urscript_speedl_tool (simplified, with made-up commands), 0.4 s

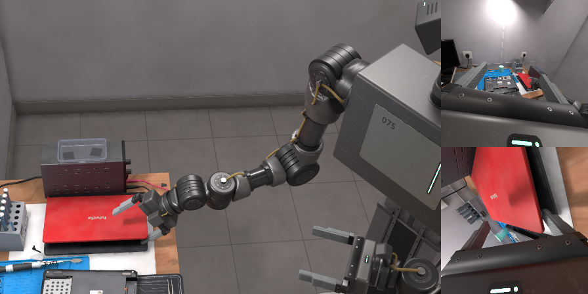R -117 1604 1207, -76 65 -8, 65 73 -21, 110. L 277 1176 839, -95 7 32, 32 6 95, 110. Camera 2430, 6 72 69, 100 -8 0

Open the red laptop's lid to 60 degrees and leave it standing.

right: speedl(in_tool([-0.029, -0.002, -0.008, 0.44, -0.10, -0.44]), a=5)
right: rq_move(0)
left: speedl(in_tool([0.000, 0.000, 0.000, 0.00, 0.00, 0.00]), a=5)
left: rq_move(0)
